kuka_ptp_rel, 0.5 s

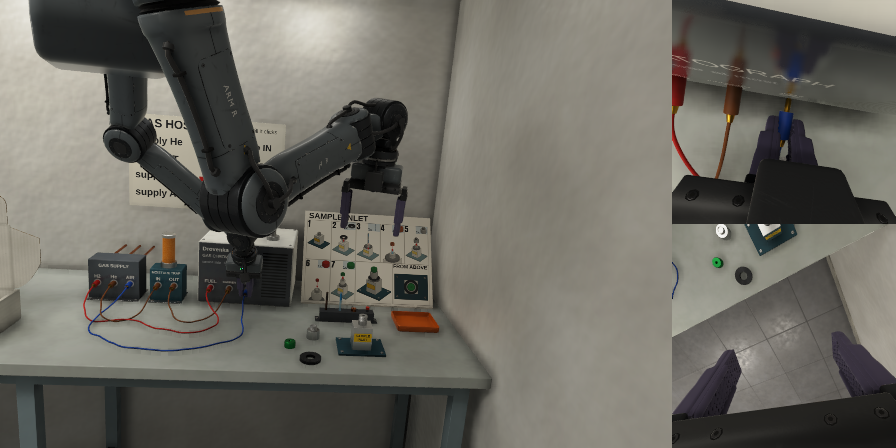R joints 16 -5 -30 98 19 -113 139, 461 -26 1170, 2 9 -100, 81 -59 -4, 94. L joints -4 36 -28 72 -9 -53 107, 352 461 861, 17 37 -91, 91 -41 0, 13. Torso joints 727. Base. Camera -17 -841 1373, 43 88 -21, 90 -43 8

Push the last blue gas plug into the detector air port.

R: PTP_REL {A1 0.17, A2 -0.22, A3 -0.03, A4 -0.27, A5 0.02, A6 0.13, A7 0.04}
L: PTP_REL {A1 1.08, A2 0.71, A3 0.86, A4 -1.85, A5 -0.27, A6 1.20, A7 -1.01}
L: GRIP(0.5)
SET_base({forward -0.1, left -0.3, turn_left 0.00})
